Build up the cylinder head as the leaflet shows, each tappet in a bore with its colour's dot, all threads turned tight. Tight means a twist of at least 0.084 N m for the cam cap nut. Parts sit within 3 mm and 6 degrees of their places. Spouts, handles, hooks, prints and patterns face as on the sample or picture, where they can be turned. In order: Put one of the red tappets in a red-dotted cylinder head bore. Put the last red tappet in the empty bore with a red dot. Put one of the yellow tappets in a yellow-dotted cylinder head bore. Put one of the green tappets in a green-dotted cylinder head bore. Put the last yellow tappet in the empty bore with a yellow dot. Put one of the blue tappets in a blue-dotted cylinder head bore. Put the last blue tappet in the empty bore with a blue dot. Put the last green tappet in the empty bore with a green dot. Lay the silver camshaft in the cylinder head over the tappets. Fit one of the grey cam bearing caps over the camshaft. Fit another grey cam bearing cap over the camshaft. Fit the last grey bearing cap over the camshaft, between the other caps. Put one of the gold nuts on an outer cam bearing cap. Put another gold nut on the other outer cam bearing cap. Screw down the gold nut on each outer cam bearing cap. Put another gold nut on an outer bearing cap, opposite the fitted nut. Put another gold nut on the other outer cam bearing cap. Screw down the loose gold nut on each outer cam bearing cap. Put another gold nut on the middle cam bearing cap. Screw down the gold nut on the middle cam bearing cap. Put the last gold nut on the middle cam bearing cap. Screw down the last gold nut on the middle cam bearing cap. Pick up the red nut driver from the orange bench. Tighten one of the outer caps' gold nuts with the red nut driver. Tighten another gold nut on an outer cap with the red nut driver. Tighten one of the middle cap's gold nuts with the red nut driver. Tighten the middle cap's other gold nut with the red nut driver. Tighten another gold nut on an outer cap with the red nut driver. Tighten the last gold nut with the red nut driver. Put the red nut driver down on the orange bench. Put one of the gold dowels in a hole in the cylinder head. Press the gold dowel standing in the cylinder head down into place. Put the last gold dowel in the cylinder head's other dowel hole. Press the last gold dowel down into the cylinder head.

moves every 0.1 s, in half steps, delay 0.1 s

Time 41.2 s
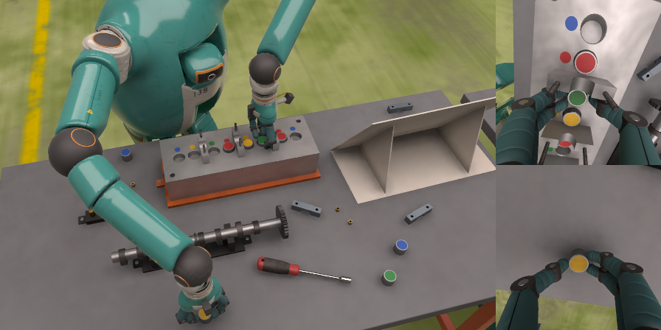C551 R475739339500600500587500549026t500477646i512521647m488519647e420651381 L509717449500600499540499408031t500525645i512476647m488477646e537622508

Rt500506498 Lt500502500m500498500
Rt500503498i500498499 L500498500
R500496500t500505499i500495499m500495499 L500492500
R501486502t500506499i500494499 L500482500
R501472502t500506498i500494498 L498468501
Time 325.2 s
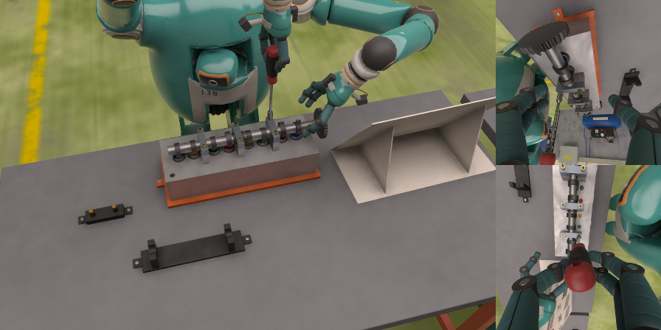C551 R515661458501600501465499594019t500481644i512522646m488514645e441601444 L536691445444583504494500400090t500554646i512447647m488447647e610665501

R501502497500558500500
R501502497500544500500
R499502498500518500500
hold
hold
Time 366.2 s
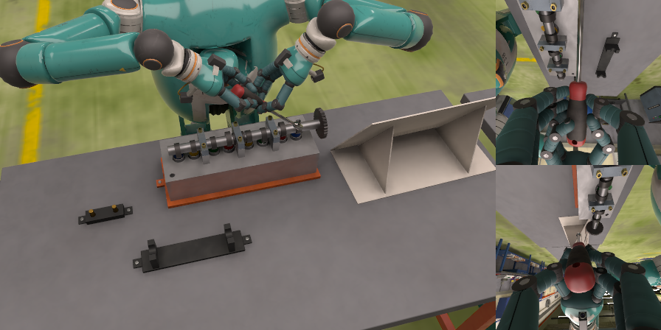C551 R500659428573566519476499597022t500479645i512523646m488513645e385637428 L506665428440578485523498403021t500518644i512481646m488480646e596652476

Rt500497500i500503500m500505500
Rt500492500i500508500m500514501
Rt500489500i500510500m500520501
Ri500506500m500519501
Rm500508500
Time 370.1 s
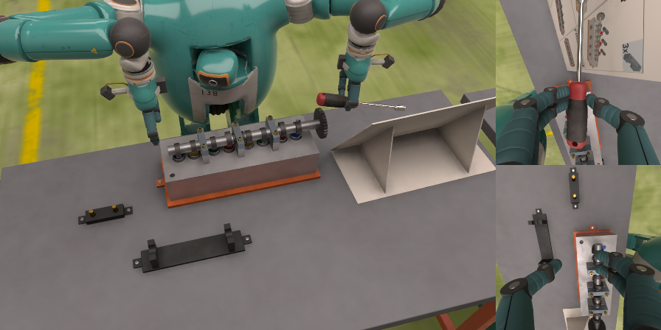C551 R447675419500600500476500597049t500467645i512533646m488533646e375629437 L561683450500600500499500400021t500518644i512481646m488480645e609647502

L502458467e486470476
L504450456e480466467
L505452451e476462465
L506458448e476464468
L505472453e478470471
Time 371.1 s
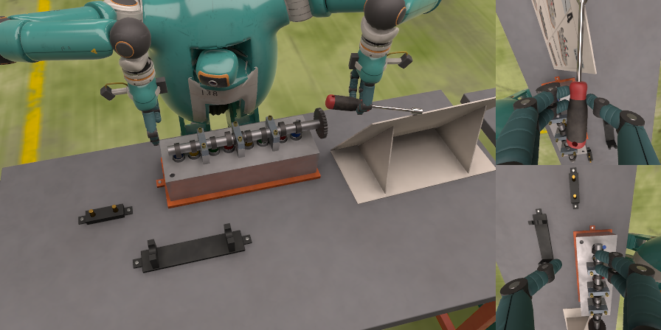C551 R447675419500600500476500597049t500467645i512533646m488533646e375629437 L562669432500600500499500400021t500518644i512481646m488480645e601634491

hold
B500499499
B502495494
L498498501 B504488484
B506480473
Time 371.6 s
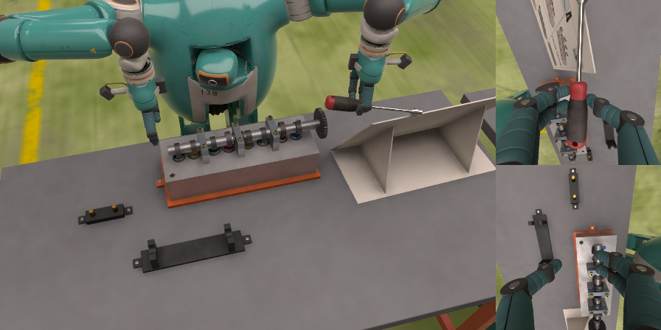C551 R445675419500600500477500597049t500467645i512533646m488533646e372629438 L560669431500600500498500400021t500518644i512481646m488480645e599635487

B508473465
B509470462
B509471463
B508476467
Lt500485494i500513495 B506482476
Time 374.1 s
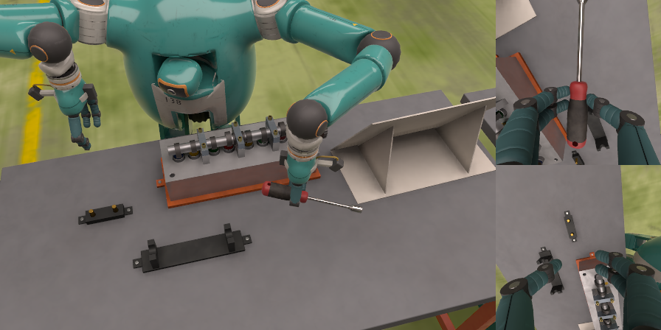C551 R412675416500600500494500600049t500467645i512533646m488533646e344629446 L526701386500600501481501402021t500519644i512481645m488480645e568651445

L494580441
L495580443
L496578445
L497574453
L499568462
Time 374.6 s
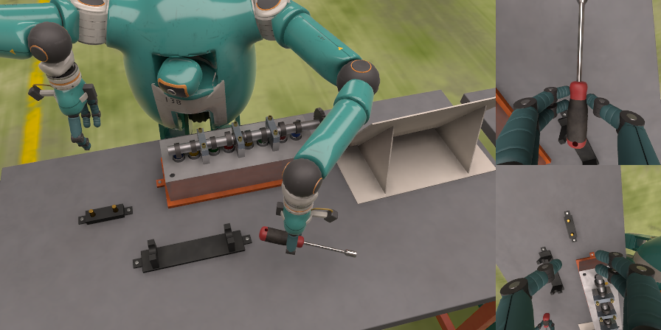C551 R412675416500600500494500600049t500467645i512533646m488533646e344629446 L524722371500600501481501402021t500519644i512481645m488480645e556662437

L499552477
L499536488
L499518496
L499508498
hold
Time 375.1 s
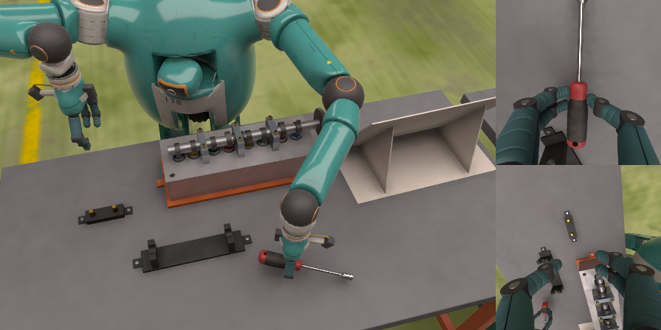C551 R412675416500600500494500600049t500467645i512533646m488533646e344629446 L524733366500600500481500402021t500519644i512481645m488480645e552667435

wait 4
L501498502
hold
hold
hold
L500504500
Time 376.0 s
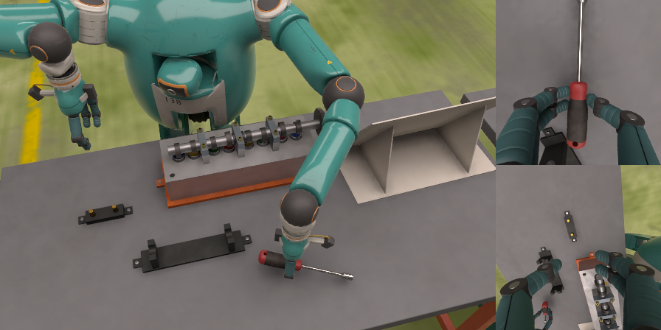C551 R412675416500600500494500600049t500467645i512533646m488533646e344629446 L524733366500600500481500402021t500519644i512481645m488480645e552667435

L499510498
L499518498
L500522500
L500524500499500498500
L500522500
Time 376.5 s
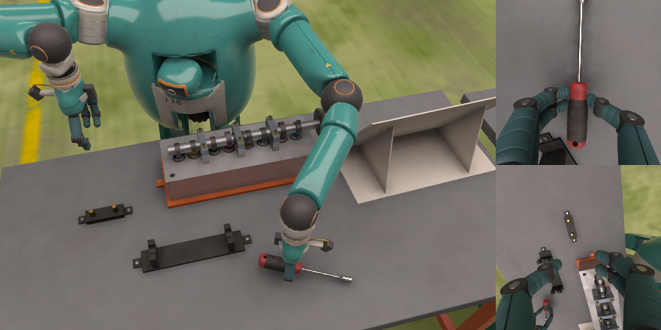C551 R412675416500600500494500600049t500467645i512533646m488533646e344629446 L524738366501600500481500402021t500519644i512481645m488480645e552669435

L498516501
L500510500
hold
L500502500
hold
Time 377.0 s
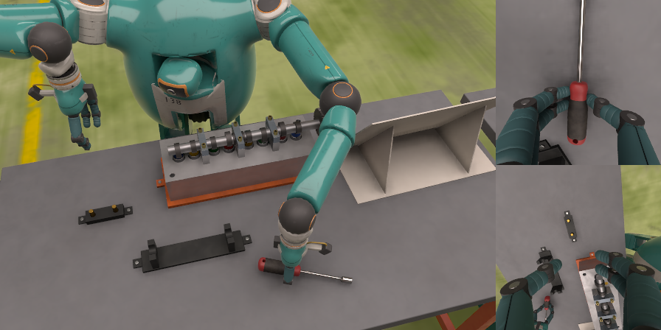C551 R412675416500600500494500600049t500467645i512533646m488533646e344629446 L524741366501600500481500402021t500519644i512482645m488480645e551671435

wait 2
Lt500488496i500509497m500510498
Lt500496499i500503499m500503499
Lt500501500i500499500m500499500
Lt500502499i500498500m500498499
Lt500503499i500497500m500497499
Lt500503500i500496500m500496500
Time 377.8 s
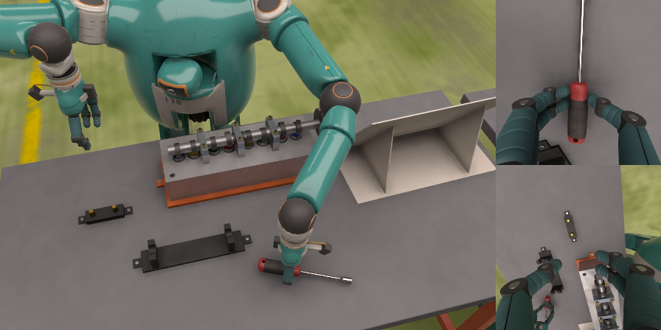C551 R412675416500600500494500600049t500467645i512533646m488533646e344629446 L524741366501600500481500402026t500522644i512480645m488478645e551671435

Lt500510501i500490501m500490501
Li500491501m500492501
Lt500507501i500493501m500494501
Lt500504500
Lt500502500i500498500
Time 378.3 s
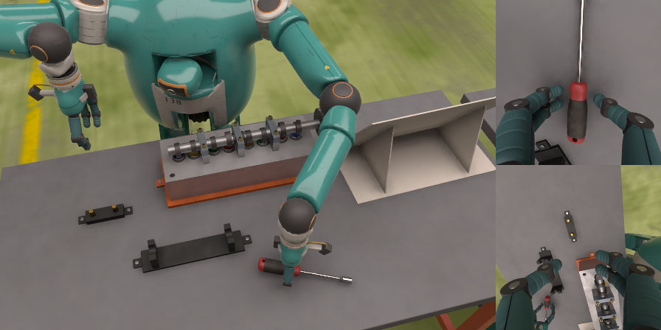C551 R412675416500600500494500600049t500467645i512533646m488533646e344629446 L524740366501600500481500402047t500533645i512469646m488469647e551671435

Lm500499500
Li500499500
hold
L500498500
L500494500
L500488500
L495476503
L486466507500502500500
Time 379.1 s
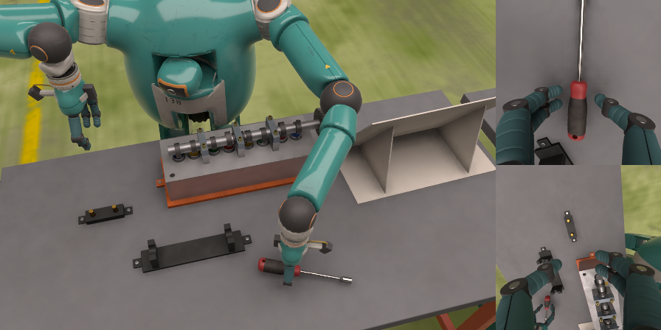C551 R412675416500600500494500600049t500467645i512533646m488533646e344629446 L524738366501600500481500402047t500533645i512469646m488468647e552669435

L469462519500508500500
L451462531501514502500
L430466543501518502500
L414472551500522500500
L406476554500524500500e487482492
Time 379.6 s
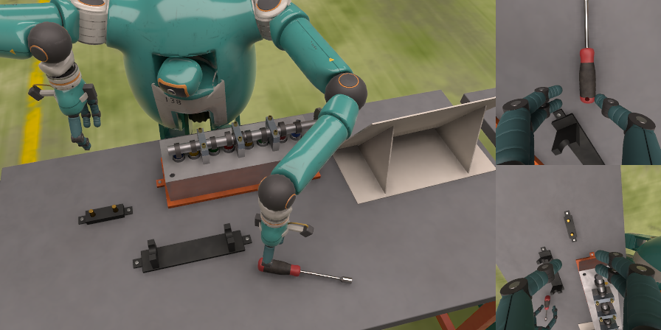C551 R412675416500600500494500600049t500467645i512533646m488533646e344629446 L509728376501600499468499405047t500533645i512469646m488468647e553664435

L407480556501524502500
L407486556503526501500
L406494557503526501500
L406502557501524502500
L407510556500524500500
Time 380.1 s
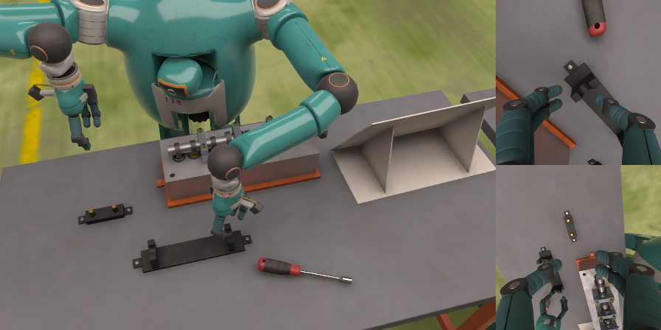C551 R412675416500600500494500600049t500467645i512533646m488533646e344629446 L483726391500600500447500415047t500533645i512469646m488468647e546663431

L416512550500522500500
L430512543501518502500
L451508531501512502500
L469504519500508500500
L486502507
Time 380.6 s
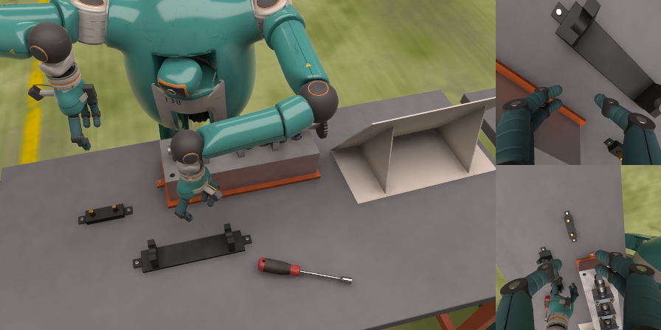C551 R412675416500600500494500600049t500467645i512533646m488533646e344629446 L467728401500600500435500424047t500533645i512469646m488468647e536665428

hold
hold
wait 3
B500497503
B500493507
B500487512
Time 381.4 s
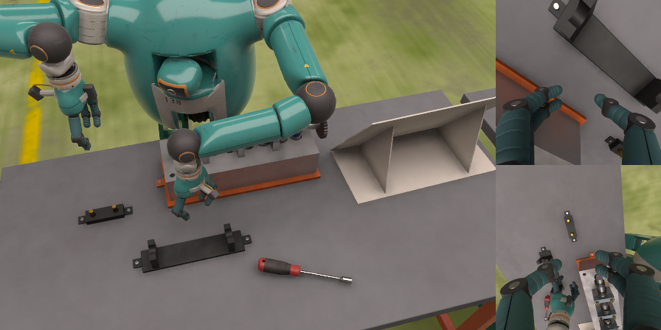C551 R412675415500600500493500600049t500467645i512533646m488533646e344629445 L466728401500600500435500424047t500533645i512469646m488468647e535665429

B500481517
B500476522
B501473526
B501470529
B501467531
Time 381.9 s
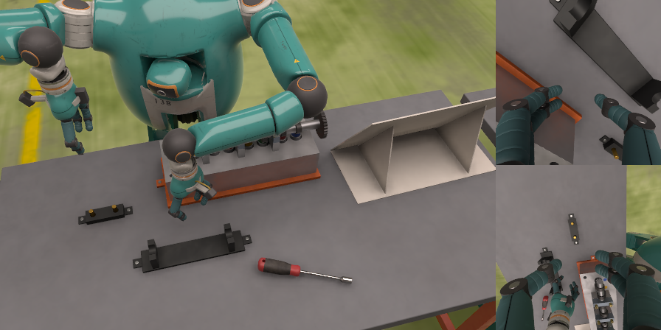C551 R407675411500600500485500599049t500467645i512533646m488533646e337629434 L463728402500600500441500419047t500533645i512469646m488468647e529665435

B501465533
B501464534
B501464535
B501464534
B501466532
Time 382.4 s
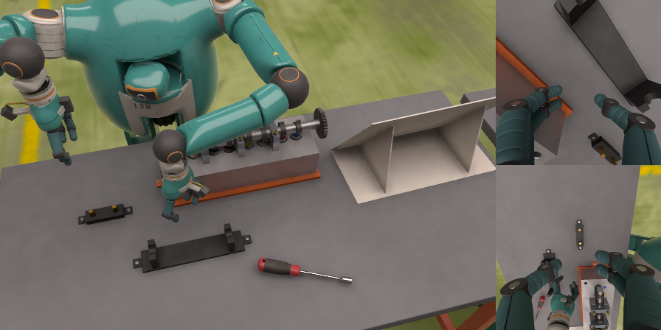C551 R402675403500600500473500596049t500467645i512533646m488533646e329629417 L458728401500600500452500412047t500533645i512469646m488468647e519665442

B500469530
B500472527
B500475523
B501480519
B501485514
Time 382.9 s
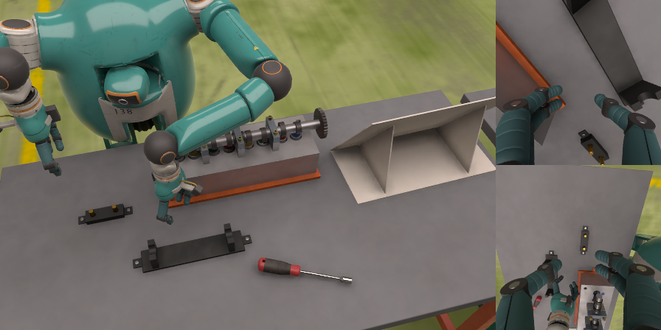C551 R397675397500600500463500593049t500467645i512533646m488533646e324629404 L454728400500600500461500408047t500533645i512469646m488468647e511665447

B500490509
B500496505
hold
hold
hold
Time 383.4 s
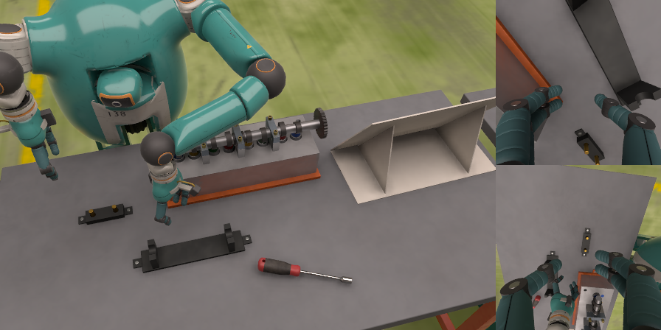C551 R397675395500600500461500592049t500467645i512533646m488533646e323629401 L453728400500600500464500407047t500533645i512469646m488468647e510665448

hold
hold
hold
hold
R492504498t500506500i500494500m500494500 L494492502500502500500t500494500i500506500m500507500
R479512497t500511500i500488500m500489500 L485484503500504500500t500488500i500511500m500512500
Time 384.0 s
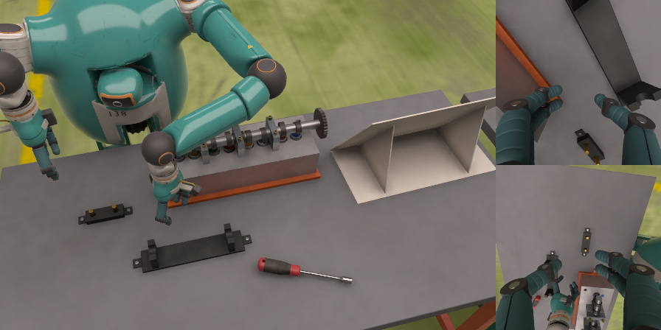C551 R397675395500600500461500592049t500467645i512532646m488533646e323629401 L453728400500600500463500407047t500533645i512469646m488468647e509665448

R461522495t500511500i500488500m500489500 L472470505500510500500t500488500i500511500m500512500
R445532494t500504500i500497500m500497500 L457462508500516500500t500498500i500501500m500502500
R431538491t500507498i500495498m500495499 L439468513500522500500t500492497i500506498m500507498
R421544491t500502500i500497500m500498500 L426480516500526500500t500499500i500501500m500501500
R420546489t500503501i500496501m500497501 L418496517500528500500t500492498i500506499m500506499
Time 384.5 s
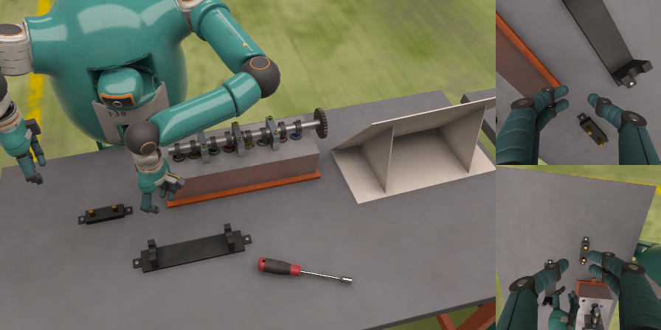C551 R383683393500600500461500592025t500479644i512521646m488522646e308634409 L442721402500600500451500413023t500520644i512479645m488481646e502661443

R424542491i500498501m500497501 L413508518500530500500t500488496i500509498m500510497
R437534492t500507498i500494499m500494499 L413518518500530500500t500501501i500499501m500500501
R455526494t500519492i500485495m500485495 L415520517500530500500t500497500i500503500m500503500
R473516496t500499500i500501500m500499500 L425524517500528500500t500507503i500497502m500495502
R489506498t500493503m500504502 L438526516500522500500m500497501
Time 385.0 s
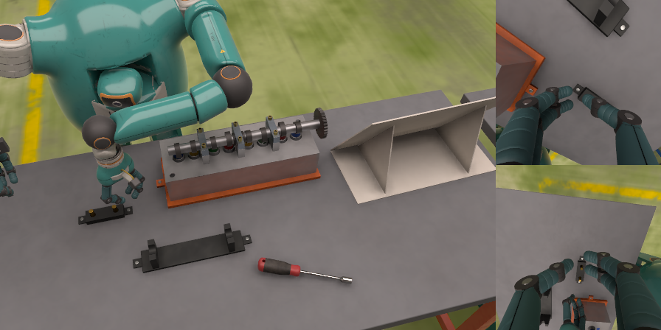C551 R366692392500600500461500592002t500492641i512510644m488511644e296636419 L419724407501600500428500430012t500514644i512484646m488485646e485663437

L458524509500514500500
Ri500503501 L476520504498508501500
L491514501
L498508501
hold
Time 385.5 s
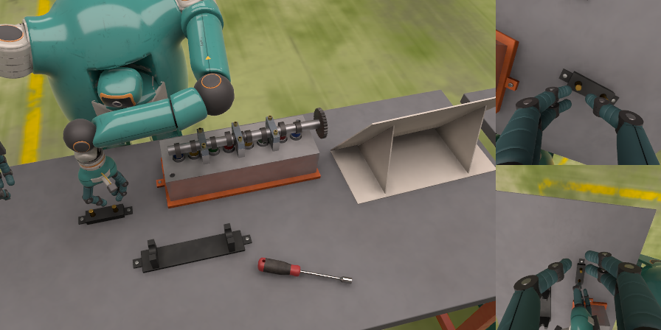C551 R366693391500600500461500592019t500481645i512518646m488518647e296636420 L411729409501600499422500437020t500519645i512482647m488482647e480666436

hold
hold
L500504500
L500510500
L500518500
L500524500
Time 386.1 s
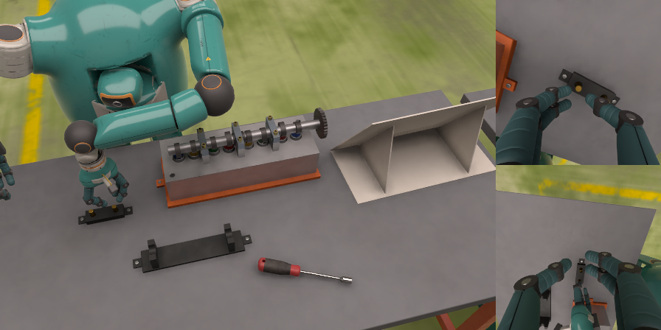C551 R366693391500600500461500592019t500481645i512518646m488518647e296636420 L411731409500600499422500437020t500519645i512482647m488482647e480667436

L500526500
L500524500
L500516500
L500508500502500499500
L500504500
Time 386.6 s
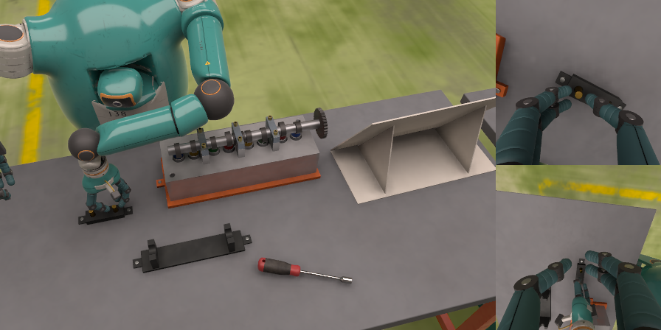C551 R366693391500600500461500592019t500481645i512518646m488518647e296636420 L411736409501600499422500437020t500519645i512482647m488482647e479670436

hold
hold
hold
Lt500495500i500505500m500505500
hold
Lt500495500i500505500m500505500
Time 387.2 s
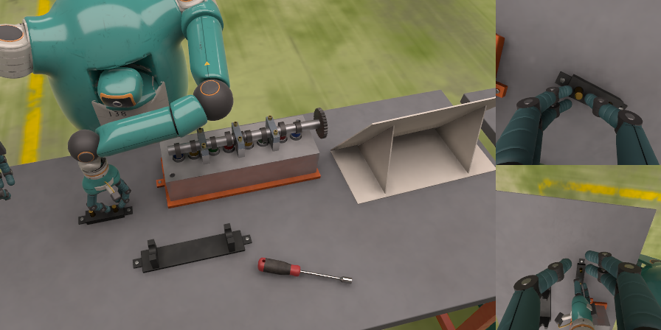C551 R366693391500600500461500592019t500481645i512518646m488518647e296636420 L411737409501600500422501437013t500516645i512485647m488485647e479670436

Lt500495500i500505500m500505500
Lt500495500i500505500m500505500
Lt500495500i500506500m500505500
Lt500501500i500501500m500505500
Lt500498499i500503498m500501499
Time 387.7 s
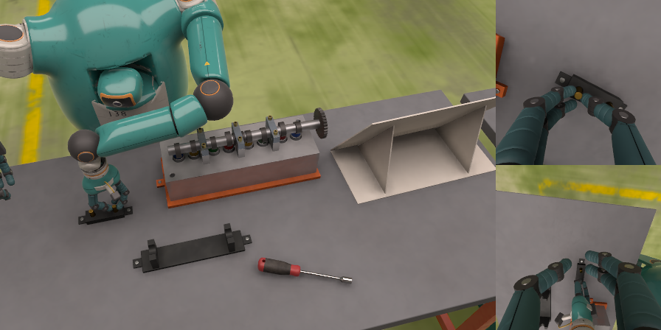C551 R366693391500600500461500592019t500481645i512518646m488518647e296636420 L411737409501600500422501437004t500512646i512489648m488492647e479670436

Lt500494498i500505498m500502499
hold
Li500505498m500501499
Lt500496498i500506497
hold
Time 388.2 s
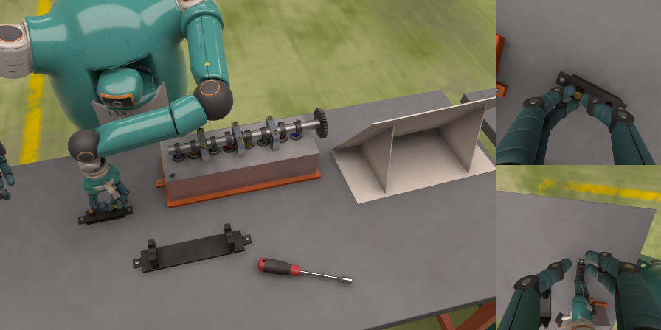C551 R366693391500600500461500592019t500481645i512518646m488518647e296636420 L411737409501600500422501437002t500510646i512488647m488494645e479670436

Li500506498
hold
hold
hold
hold
hold
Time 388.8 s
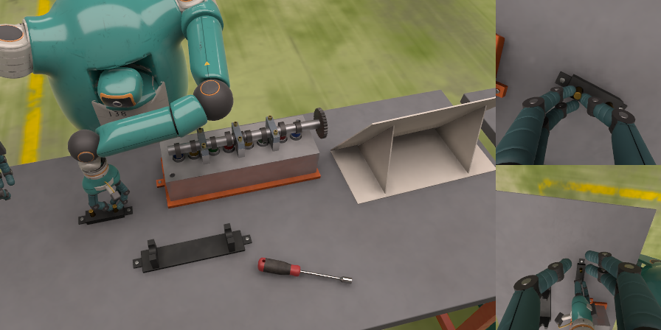C551 R366693391500600500461500592019t500481645i512518646m488518647e296636420 L411737409501600500422501437002t500510645i512488647m488494645e479670436

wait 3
L500498500
L500494500
R503504501500504500500 L500486500
R509510503500510500500 L502478499
R521522510500524500500 L509464503
R535536515500540500500 L520450511
